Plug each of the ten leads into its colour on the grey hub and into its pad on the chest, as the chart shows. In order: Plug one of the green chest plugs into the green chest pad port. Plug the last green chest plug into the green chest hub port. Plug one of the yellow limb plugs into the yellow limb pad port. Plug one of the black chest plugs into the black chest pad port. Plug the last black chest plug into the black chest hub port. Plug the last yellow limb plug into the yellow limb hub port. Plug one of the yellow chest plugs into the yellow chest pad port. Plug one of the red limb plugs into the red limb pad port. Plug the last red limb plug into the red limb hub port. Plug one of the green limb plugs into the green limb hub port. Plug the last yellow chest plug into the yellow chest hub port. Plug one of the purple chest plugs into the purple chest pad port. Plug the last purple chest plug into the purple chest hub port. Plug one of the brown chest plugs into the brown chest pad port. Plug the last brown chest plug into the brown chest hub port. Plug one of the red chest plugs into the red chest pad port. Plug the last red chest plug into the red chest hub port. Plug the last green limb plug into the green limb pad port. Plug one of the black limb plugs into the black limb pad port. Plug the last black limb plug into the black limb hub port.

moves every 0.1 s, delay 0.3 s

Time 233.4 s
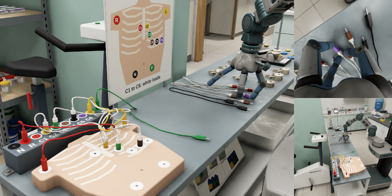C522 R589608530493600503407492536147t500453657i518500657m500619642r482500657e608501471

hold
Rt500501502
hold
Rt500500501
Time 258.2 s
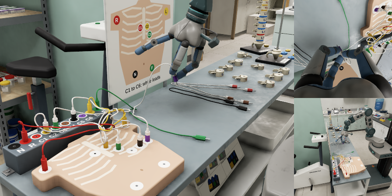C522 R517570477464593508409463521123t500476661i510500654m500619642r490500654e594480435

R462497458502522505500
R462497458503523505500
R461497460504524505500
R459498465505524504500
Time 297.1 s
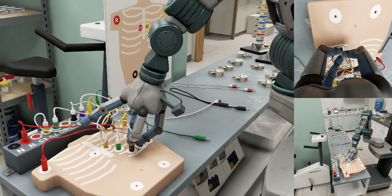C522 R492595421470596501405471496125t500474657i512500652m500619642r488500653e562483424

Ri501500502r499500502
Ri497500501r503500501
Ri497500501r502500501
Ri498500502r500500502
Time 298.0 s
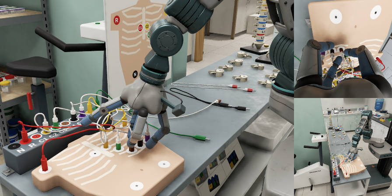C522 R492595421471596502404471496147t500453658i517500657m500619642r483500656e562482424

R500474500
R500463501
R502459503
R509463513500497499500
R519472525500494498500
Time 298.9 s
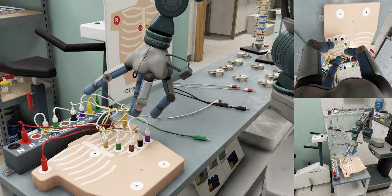C522 R497574429472596500404472491147t500453658i518500657m500619642r482500657e581478427

R533500543500490497500
R533500542501490496500
R533500542501490496500
R533500543501490497500
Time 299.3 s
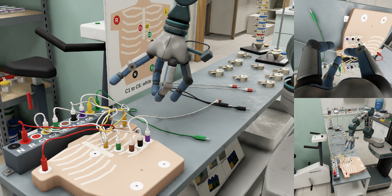C522 R511573447476597496406476476147t500453658i518500657m500619642r482500657e589478431

R533501543501490497500
R533500542501490497500e508505516
R533500542501490497500
R533500542501490497500
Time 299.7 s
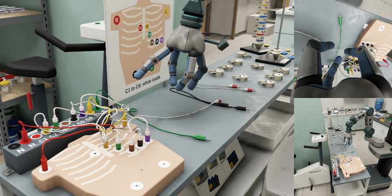C522 R525573465482598494410481462147t500453658i518500657m500619642r482500657e592479435

R532500543502490497500
R532500542502490497500
R534500542502490497500
R533501542502490497500
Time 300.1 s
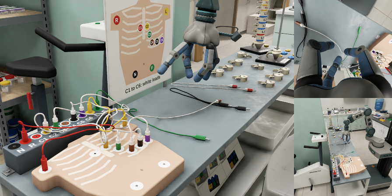C522 R539573483487599492416485448147t500453658i518500657m500619642r482500657e595481443

R532504541502489497500
R530508538502490497500
R522518529502493498500
R514527518
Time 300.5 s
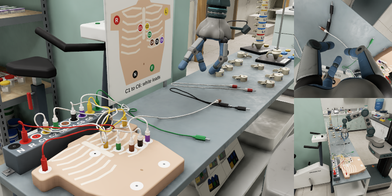C522 R553574501491599493424489436147t500453658i518500657m500619642r482500657e597485452

R507533509501499499500
R502534503
R499532500
R499527499
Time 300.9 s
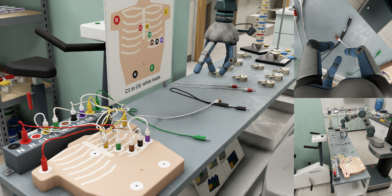C522 R561582512494600493430491429147t500453658i518500657m500619642r482500657e596489459

R500516499
hold
hold
hold
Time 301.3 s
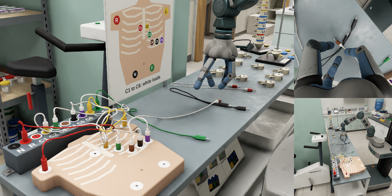C522 R562595513495600494430492429147t500453658i518500657m500619642r482500657e594493463

hold
R499510500500501501500
R498520500500502501500e499509507
R498523500500503500500e498511508
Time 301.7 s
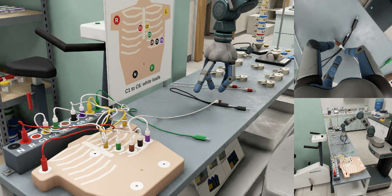C522 R562595513495600494430492429147t500453658i518500657m500619642r482500657e594492462

R498520500
R499514500
R500510500500501500500
R500507500
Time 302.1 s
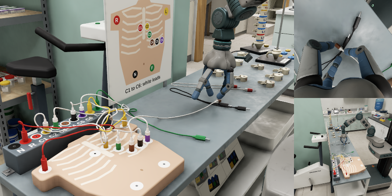C522 R561604513494600494428492431147t500453658i518500657m500619642r482500657e593496466

R500507499
hold
hold
hold
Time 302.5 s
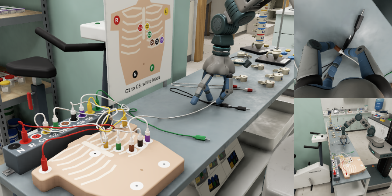C522 R561608513494600494427492432147t500453658i518500657m500619642r482500657e592498467

hold
R500501500i496500500r504500500
Ri489500495r511500495
Ri489500495r511500495
Ri489500494r511500494
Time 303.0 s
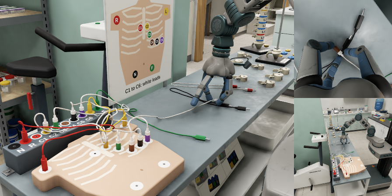C522 R561608513494600494427492432147t500453658i518500657m500619642r482500657e592498467

Ri489500494r511500494
Rt500499500
hold
hold
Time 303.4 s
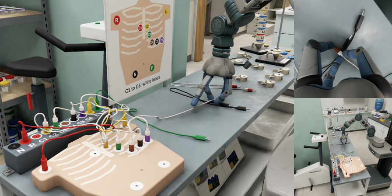C522 R561608513494600495427492432147t500453657i511500655m500619642r490500655e592498467

hold
R500488500
R500476500
R500470500
R500472500
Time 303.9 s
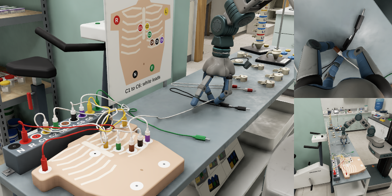C522 R561606513494600494427492432147t500452657i510500654m500619642r490500655e592497466

R499483501t500501500
R500494500
R500500500
hold
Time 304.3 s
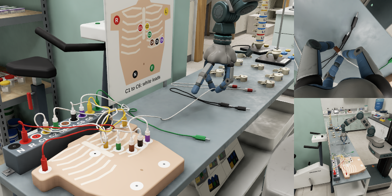C522 R561595513494600495427492432147t500452657i510500654m500619642r490500655e594493462

hold
Rt500514501
Rt500510503
Rt500510503
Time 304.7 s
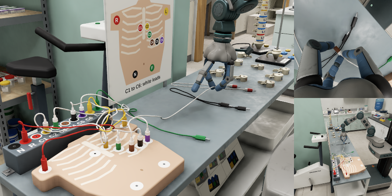C522 R561595513494600494427492432147t500453657i510500654m500619642r490500655e594493463

Rt500509502
Rt500511501
Rt500513500
Rt500508500
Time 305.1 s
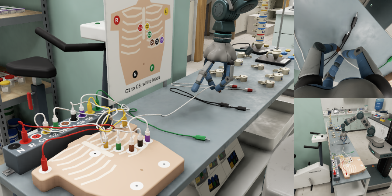C522 R561595513494600494427492432135t500464661i510500654m500619642r490500655e594493463

hold
hold
hold
hold
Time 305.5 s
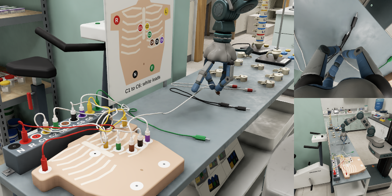C522 R561595513494600494427492432126t500474662i510500654m500619642r490500655e594493463

hold
R492488495499505501500
R484477490498512503500
R475468484497518504500
R470464479496522505500
R466465473496524506500
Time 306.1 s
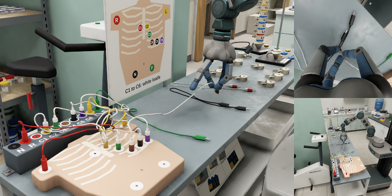C522 R557591511492599494422490438126t500474662i510500654m500619642r490500655e594491460

R466470468497525507500
R465476464497525507500
R464481461497524507500
R465487458498523507500
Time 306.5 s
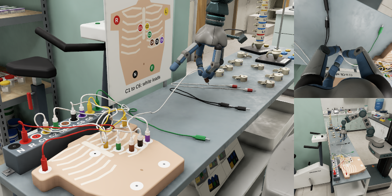C522 R544577500482598494407481468126t500474662i510500654m500619642r490500655e595484451

R466491456499523507500
R466494455500523507500e507493472
R464495456500523507500
R462495459501523507500
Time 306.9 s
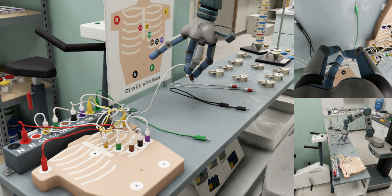C522 R529570482471596500404471502126t500474662i510500654m500619642r490500655e596479437

R458496461502524507500
R455497465502524507500
R453497469503524507500
R450498474504524507500
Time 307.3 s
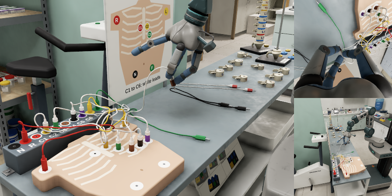C522 R513569465464592514414461533126t500474662i510500654m500619642r490500655e596477429

R447498478505525506500
R446499483505525505500
R444500487505524505500
R443500492506523504500
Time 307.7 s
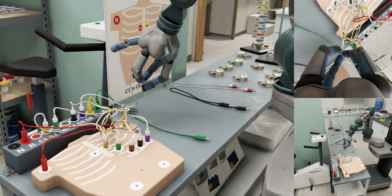C522 R492567454463587532435451558126t500474662i510500654m500619642r490500655e579477425

R442500495506523504500
R442501496506523503500
R444502497507522503500
R450508497507521502500
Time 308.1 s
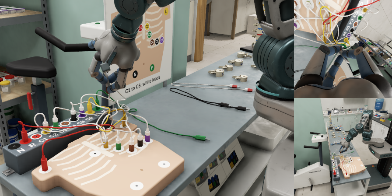C522 R469567449472582549461443573126t500474662i510500654m500619642r490500655e549482415

R458516498506519502500
R472524500504512501500
R485529502
R495529503
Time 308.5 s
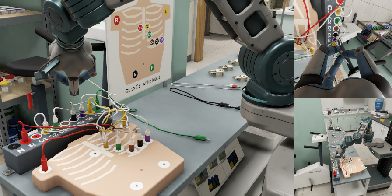C522 R448570447486577562486436576126t500474662i510500654m500619642r490500655e518497401

R499527502
R500517501
R500506501
hold
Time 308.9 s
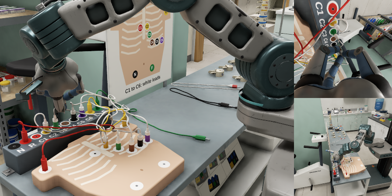C522 R444581447489576564489435575126t500474662i510500654m500619642r490500655e511505399

R500500500
Re502503502
hold
hold
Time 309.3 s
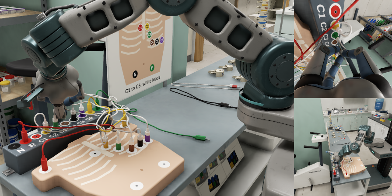C522 R444583448488576564489435575126t500474662i510500654m500619642r490500655e510506400

hold
R499505501
R499509501
R499510501
R500507500
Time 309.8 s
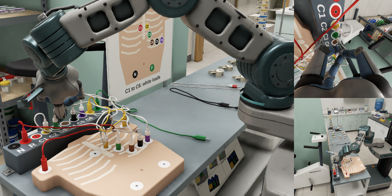C522 R444583448488576564489435575126t500474662i510500654m500619642r490500655e511507400

R500506500
R500506500
R500505500
hold
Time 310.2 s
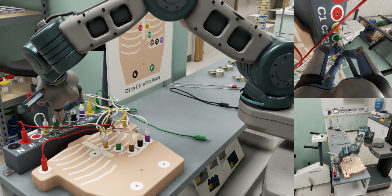C522 R443587448488576564489435575126t500474662i510500654m500619642r490500655e510508400

hold
R500505500
R500507500
hold
hold
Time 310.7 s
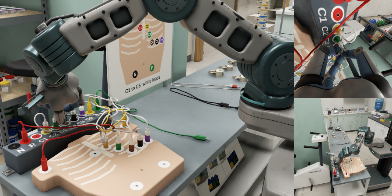C522 R443588448488576564490435575126t500474662i510500654m500619642r490500654e510509400

hold
R500505501493500499500
R500507502486500498500
R501510504480500496500
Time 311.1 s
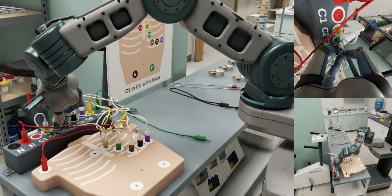C522 R443588448488576564490435575126t500474662i510500654m500619642r490500654e509509400

R500512504477499496500
R500513504479499496500r507500497
R501513504483499496500
R500513501489499497500
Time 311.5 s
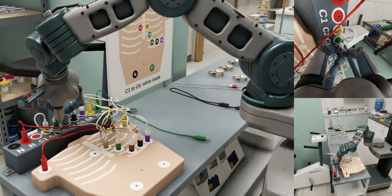C522 R443589448491588547489452587125t500475662i510500654m500619642r491500654e512506410

R501509499
R501504498
R501499498
R501499498
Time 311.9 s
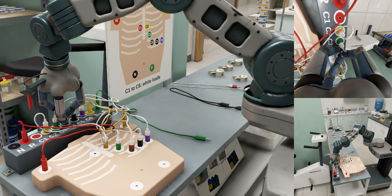C522 R443591449493595529487470594125t500475662i510500654m500619642r491500654e513507416

hold
Ri490500495
R500500498i491500495
Rt500494497i506500500r494500500
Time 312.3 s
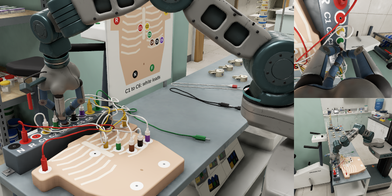C522 R443590449494596529486471595125t500475662i510500655m500619642r490500655e513506416

Rt500491498
Rt500492497i506500500r494500500
Rt500489498i506500500r494500500
Rt500488498i505500501r496500501
Rt500487499i503500502r498500502
Ri500500502
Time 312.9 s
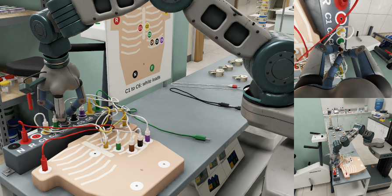C522 R443590448494596528486471595133t500467659i515500654m500619642r485500655e513506416

Ri499500502r500500502
Ri500500502
hold
hold
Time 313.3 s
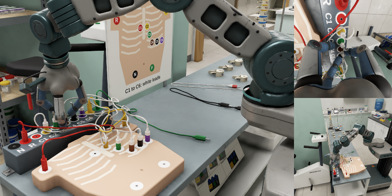C522 R443590448494596528486471595147t500453657i517500656m500619642r482500657e513506416

R500487500
R501474500
R503463499
R508460499
R523468495500497500500
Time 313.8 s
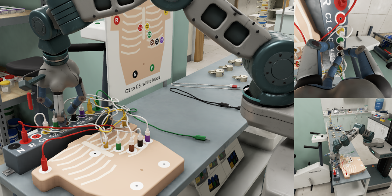C522 R443585448494596528486471595147t500453657i518500657m500619642r482500657e514504415

R539480491499494499500
R550490490498493499500
R552497489498493499500
R554501491498493499500
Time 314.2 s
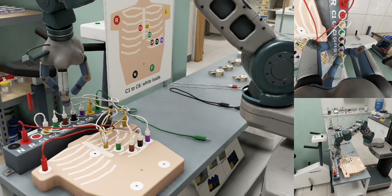C522 R452572446492596528482471594147t500453657i518500657m500619642r482500657e524494415

R555501497498493499500
R554501506497493498500
R552500514497493498500
R549500523498492498500e547492517
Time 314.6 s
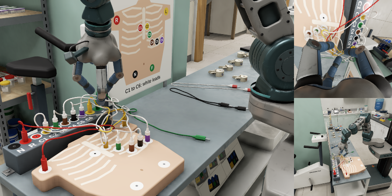C522 R475571443490596525472473592147t500453657i518500657m500619642r482500657e547483419

R547500529498492499500
R544501534498493499500
R540501536498493498500
R539500537498493498500
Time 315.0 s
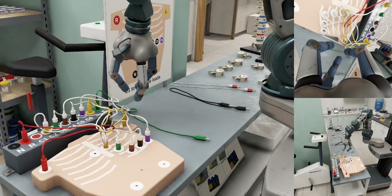C522 R496571452489597522461476589147t500453657i518500657m500619642r482500657e567479426

R540499538498494499500
R541500537498494499500
R540500537499493499500
R540500537499493499500
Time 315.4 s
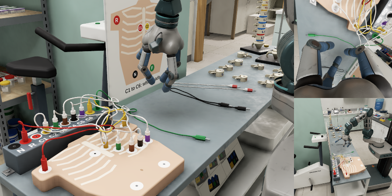C522 R513571468488598518452479585147t500453657i518500657m500619642r482500657e581478430

R540500537499493499500
R540500537499494498500
R539500537499494498500
R539500537499493499500
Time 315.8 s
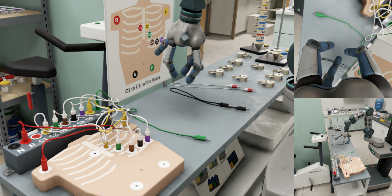C522 R529571484488598515443481580147t500453657i518500657m500619642r482500657e590478434

R540500538499493499500
R541500538499493499500
R540500537499494499500
R540500537499494498500e513508522
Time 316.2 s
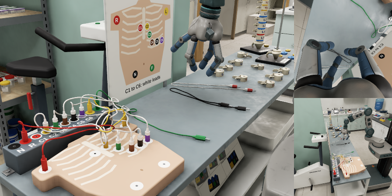C522 R546571500488599512434484574147t500453657i518500657m500619642r482500657e595479440

R539500537499493498500
R540500537499493499500
R539500537500493499500
R540500537500494498500
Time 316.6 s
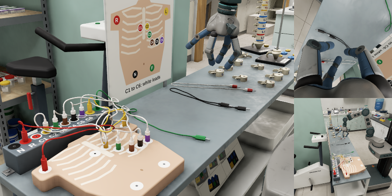C522 R563571516490599508427487567147t500453657i518500657m500619642r482500657e599483449

R540500537500494498500
R540500537500493499500
R539501536500493499500
R536508533500494498500
